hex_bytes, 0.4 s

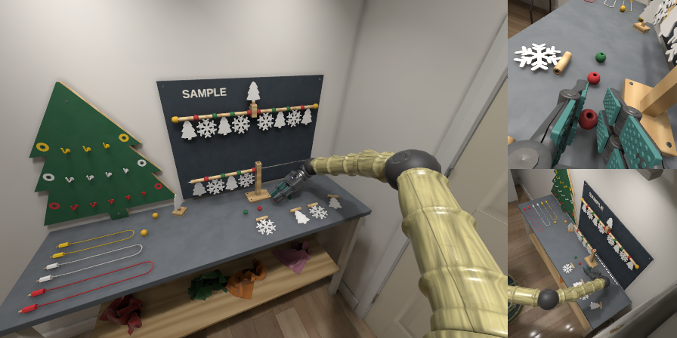R 109 600 764, -77 52 -36, -42 0 91, 22. Base. Head -6 30. Camera 653, 0 50 86, 100 0 0

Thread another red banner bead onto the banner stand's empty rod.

91874A76D800800800D35800800800800800
